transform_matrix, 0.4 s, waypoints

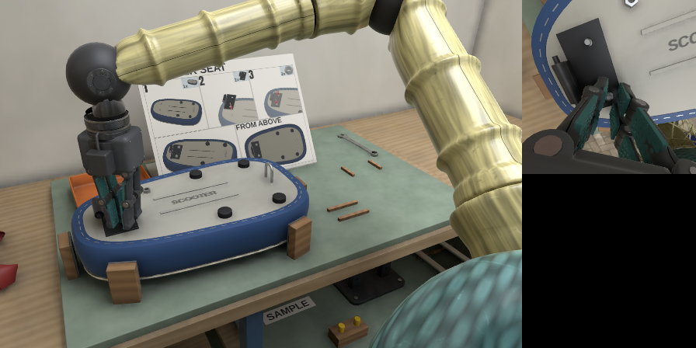R 662 -79 139, 1 0 -100, -85 -53 -1, 15. Camera 113 211 521, 57 -67 -47, -76 -65 0
matrix: 0.525 -0.851 0.006 0.662 -0.851 -0.525 0.004 -0.079 -0.001 -0.007 -1.000 0.139; gripper: 0.015

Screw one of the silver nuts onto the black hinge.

matrix: 0.779 -0.627 0.005 0.663 -0.627 -0.779 0.006 -0.078 0.000 -0.008 -1.000 0.131
